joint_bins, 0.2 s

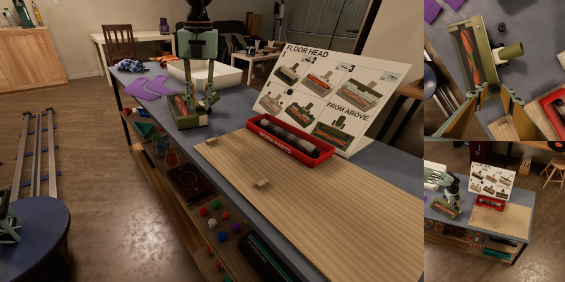R joints 23 53 85 0 42 104, 847 -354 88, 0 0 -100, 79 -61 0, 40. Torso joints 143. Base. Camera 486 -966 391, 47 68 -56, 83 -56 1

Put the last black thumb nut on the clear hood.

126 124 127 128 133 123 62 128 128 128 128
